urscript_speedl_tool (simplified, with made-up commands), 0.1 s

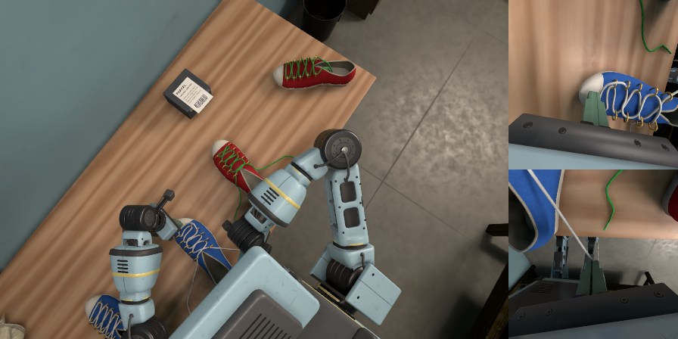R 30 1065 -51, 20 95 -24, 38 15 91, 1. L -231 1119 33, 31 95 -5, 68 -26 -68, 0. Base. Camera 1175, 1 98 19, 100 -1 0

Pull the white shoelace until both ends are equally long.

right: speedl(in_tool([0.000, 0.000, 0.000, 0.00, 0.00, 0.00]), a=5)
right: rq_move(254)
left: speedl(in_tool([-0.002, 0.003, 0.016, 0.00, 0.00, 0.00]), a=5)
left: rq_move(255)
set_base([0.000, 0.000, 0.00])
